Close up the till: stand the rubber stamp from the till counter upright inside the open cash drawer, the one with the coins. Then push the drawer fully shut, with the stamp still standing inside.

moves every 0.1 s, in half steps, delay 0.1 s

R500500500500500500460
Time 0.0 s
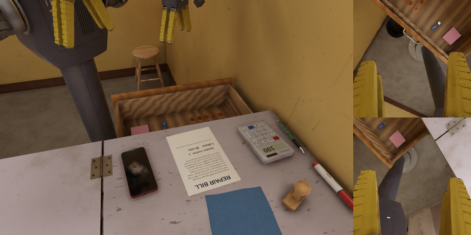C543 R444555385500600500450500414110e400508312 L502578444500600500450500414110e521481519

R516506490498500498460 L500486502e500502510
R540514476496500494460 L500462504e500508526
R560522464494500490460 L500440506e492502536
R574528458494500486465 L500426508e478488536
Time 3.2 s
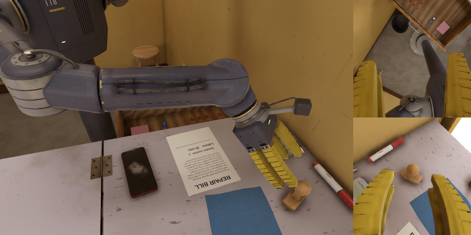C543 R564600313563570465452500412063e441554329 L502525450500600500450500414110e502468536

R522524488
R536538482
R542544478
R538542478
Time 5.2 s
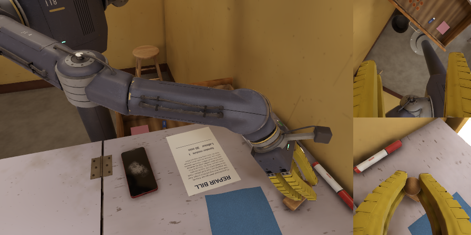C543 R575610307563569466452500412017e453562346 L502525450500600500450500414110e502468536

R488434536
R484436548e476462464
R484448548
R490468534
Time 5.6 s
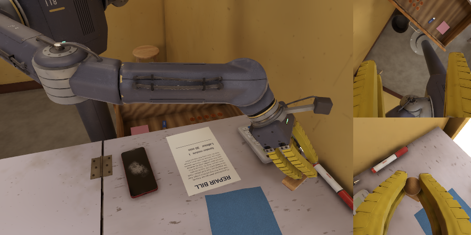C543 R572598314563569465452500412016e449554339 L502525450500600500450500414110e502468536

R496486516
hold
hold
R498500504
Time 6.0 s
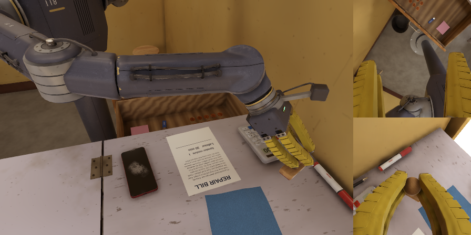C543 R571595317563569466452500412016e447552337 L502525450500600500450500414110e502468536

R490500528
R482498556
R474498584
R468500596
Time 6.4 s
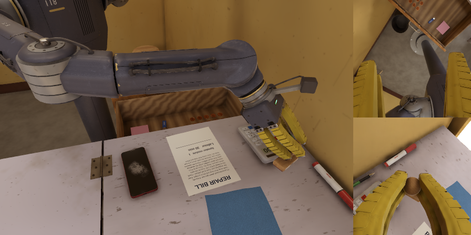C543 R569595325564569465452500412016e446551335 L502525450500600500450500414110e502468536

R466502604
R466500606
R466500606e510462514
R464500606e514456520
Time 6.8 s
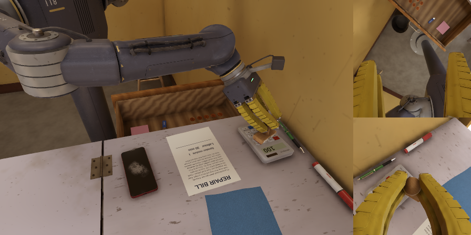C543 R562595346564569465452500412016e445547333 L502525450500600500450500414110e502468536

R464500608e518448528
R466500606e522454534
R466500608e526450544
R466502606e528450550
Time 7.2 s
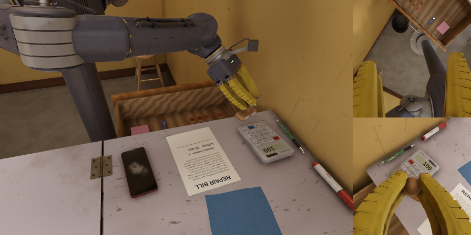C543 R555595368564569465452500412016e448537338 L502525450500600500450500414110e502468536

R466508604e530460554
R466520602e532464560
R470544590e532486558
R476566576e532518550
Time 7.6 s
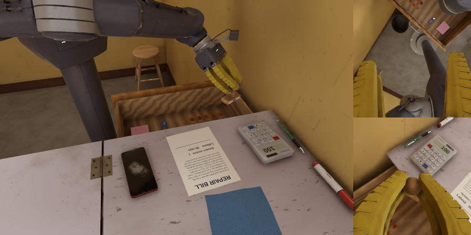C543 R548598390564569465452500412016e454528349 L502525450500600500450500414110e502468536

R484590550e528552534
R490604528e522568522
R496608512e516578514
R498610504e512582512
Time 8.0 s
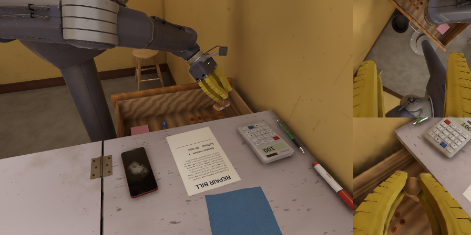C543 R544617399563569465452500412016e460536357 L502525450500600500450500414110e502468536

R500610500e508584510
R500608500
R500600500e506566520
R498588500e508546526
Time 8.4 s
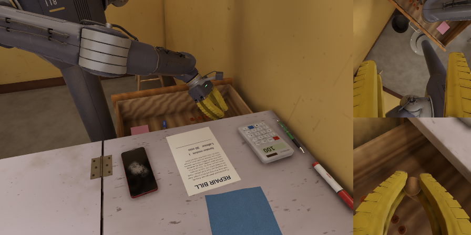C543 R545640399563569465452500412016e462553360 L502525450500600500450500414110e502468536

R498564500e508526522
R498542500e506518516
R500526498e504512510
R500520500e502510508
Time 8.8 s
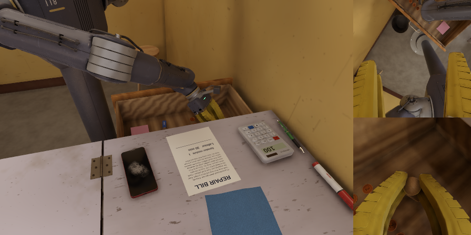C543 R544652399563569465452500412016e463561364 L502525450500600500450500414110e502468536

R500512500
hold
hold
R500500500
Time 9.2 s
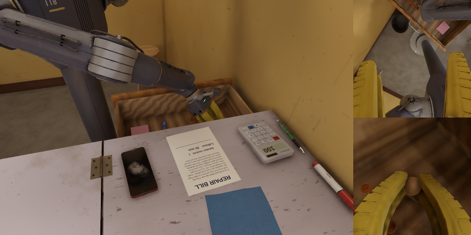C543 R545654399563569466452500412016e464562365 L502525450500600500450500414110e502468536

hold
hold
hold
R500500500500500500539
hold
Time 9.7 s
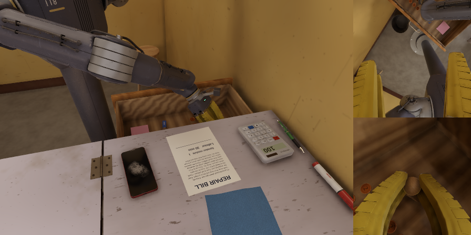C543 R545653399563569466452500412016e464562365 L502525450500600500450500414110e502468536

hold
hold
hold
hold
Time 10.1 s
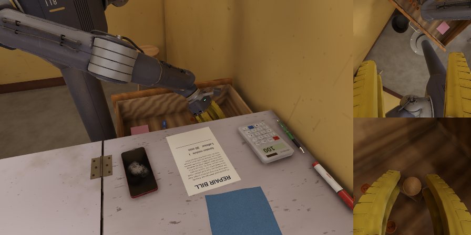C543 R545654399563569466452500412049e464562365 L502525450500600500450500414110e502468536

hold
hold
R498492500
R494468504
R486440510502504502500
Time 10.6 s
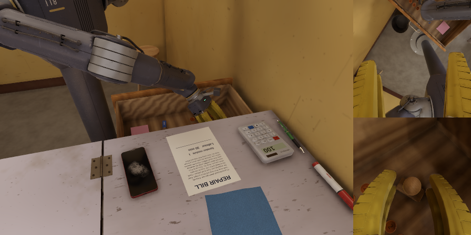C543 R544653399563569466452500412056e464561365 L502525450500600500450500414110e502468536

R478416520506508504500
R468406532510516506500
R460410544516524510500
R454422554520528514500
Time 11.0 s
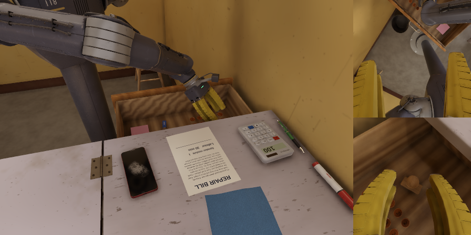C543 R540638403560572465447503415056e464548364 L502525450500600500450500414110e502468536

R448434558522530514500
R442446564522532514464e504472516
R432460572522532514500
R426472576522532514500
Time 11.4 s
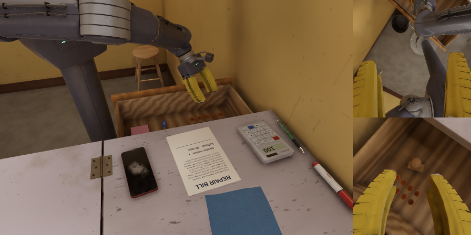C543 R529623415546582466430509429056e465538367 L502525450500600500450500414110e502468536

R418484580522532514500
R414496584522530514500e510518526
R412502584522530514500e512530526
R414506584522530514500e512538528
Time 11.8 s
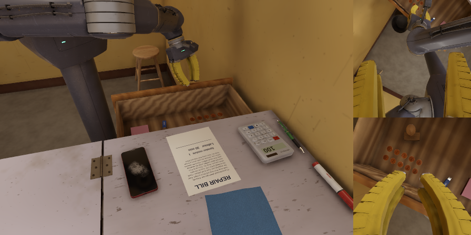C543 R513619431531591471416512447022e466537372 L502525450500600500450500414110e502468536

R420516586520530514500e512548532
R436526578520526512500e512558532
R458536564516522510500e508560528
R480536542510514508500
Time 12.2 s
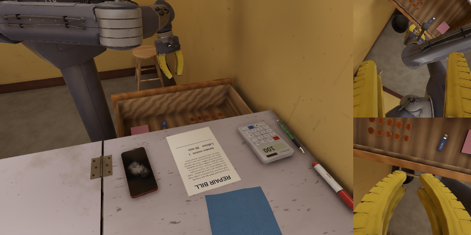C543 R497622449518596480406510467022e469547378 L502525450500600500450500414110e502468536

R492522522506506504500
hold
R500500498
hold
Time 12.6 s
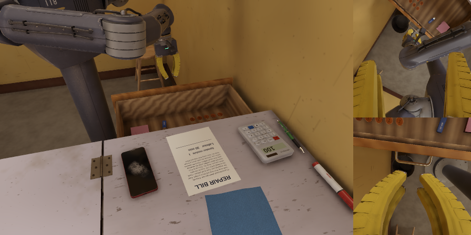C543 R494627454513598484404509474022e470553381 L502525450500600500450500414110e502468536

hold
R502522496498500500500
R504548492
R508572490496500498500
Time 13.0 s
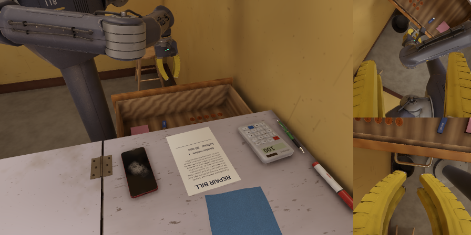C543 R495630454513598483404508474022e469554381 L502525450500600500450500414110e502468536

R510582486494500498500e498550510
R508578488492500498500e498548514
R508566490492500498500
R506550490494500498500
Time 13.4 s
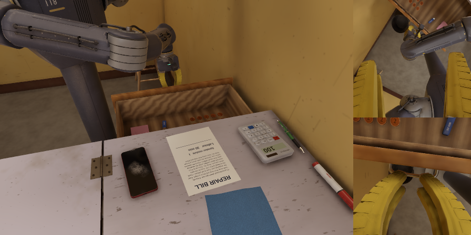C543 R496646451514597478404508474022e469563383 L502525450500600500450500414110e502468536

R506538490496500498500
R506524484
R506516478498500498500
R510508466
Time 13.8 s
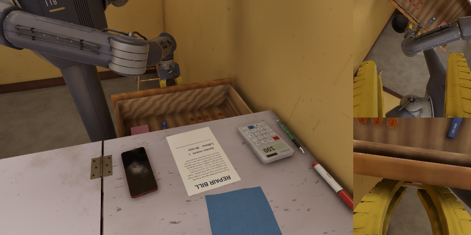C543 R498653448515596476404508474022e469568384 L502525450500600500450500414110e502468536

R512504454498502498500
R518500432498504498500
R524500412496506498500e484494436
R528500396496508498500
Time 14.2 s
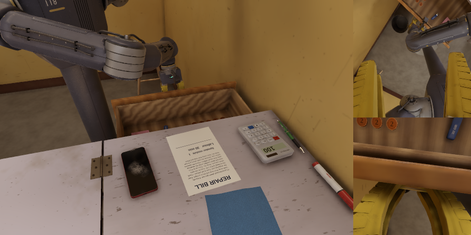C543 R500653438516595474404509475021e467567378 L502525450500600500450500414110e502468536

R528500390496508496500
R528500388494508496500
R528498390494506496500
R530498390494506498500
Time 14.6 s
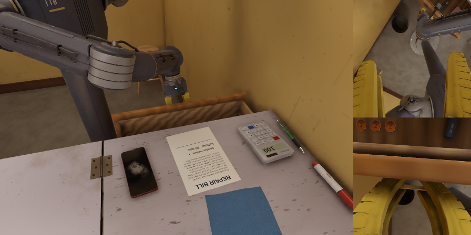C543 R506654415517594470403511479022e463564363 L502525450500600500450500414110e502468536

R528498394496508496500e470494440
R524498406496506496500e472498448
R520498422496506496497
R514498442498506498508
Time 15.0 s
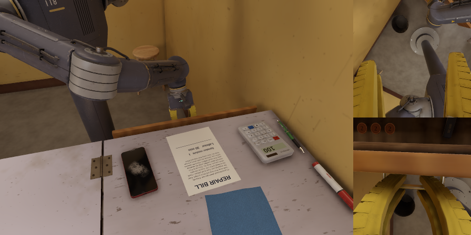C543 R511653395517593467403511481021e457563351 L502525450500600500450500414110e502468536

R510500460
R508500470
R506498476
R506498482
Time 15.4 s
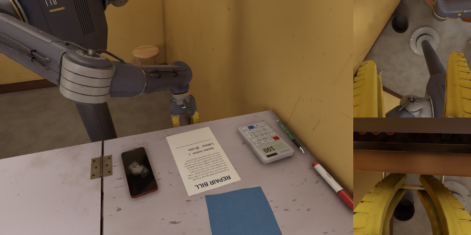C543 R513654387517593466402511481021e454562346 L502525450500600500450500414110e502468536

R504500484
R504500488
R502500492
R500500500
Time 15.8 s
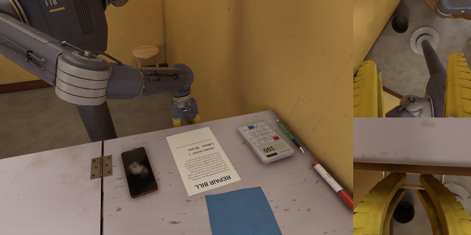C543 R514653382517592466402511481021e453561344 L502525450500600500450500414110e502468536

R498500508502506498500
R498500506
R500500504
R500500502
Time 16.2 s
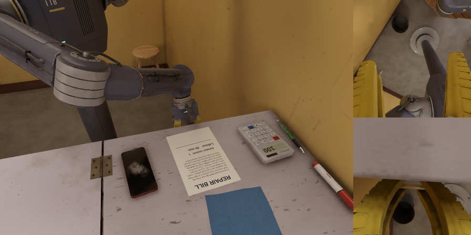C543 R514653381518592466402511481021e452561344 L502525450500600500450500414110e502468536

R500500500
R502500498
R502498496
hold
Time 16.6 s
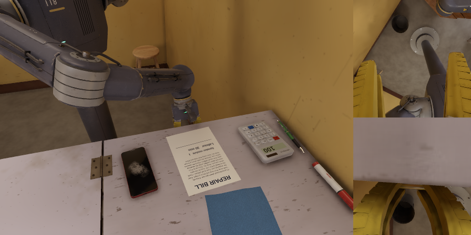C543 R515654381517593466402511481021e452561343 L502525450500600500450500414110e502468536

hold
R502498498498494502513
R500492502496484506500
R496478508496486504500
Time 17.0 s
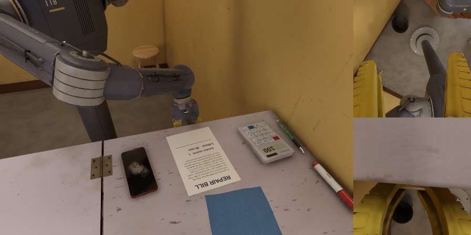C543 R515653381517592466403510477021e452561343 L502525450500600500450500414110e502468536

R490460520498496502540
R486444534500500500540
R482434548500500500534e510456512
R478434560
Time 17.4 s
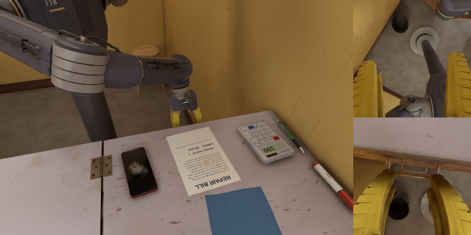C543 R512644386518592466404508472065e453554344 L502525450500600500450500414110e502468536

R478442564
R482454556
R486468540
R492482520
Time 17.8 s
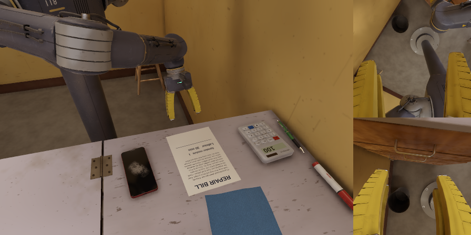C543 R508633398518592466404508472080e456546349 L502525450500600500450500414110e502468536

hold
R500500500
hold
hold
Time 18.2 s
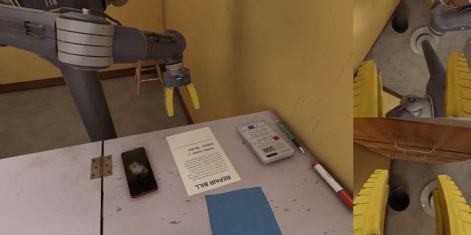C543 R508631399518592466404508473080e457544351 L502525450500600500450500414110e502468536

hold
hold
hold
hold
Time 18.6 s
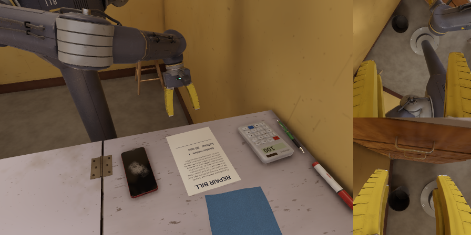C543 R508631399518592466404508473080e457544351 L502525450500600500450500414110e502468536

hold
hold
hold
hold
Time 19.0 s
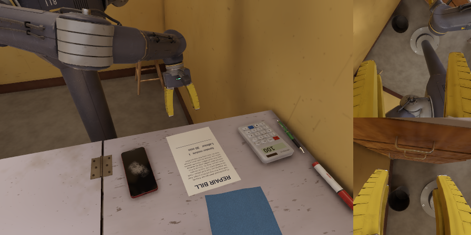C543 R508631399518592466404508473080e457544351 L502525450500600500450500414110e502468536

done
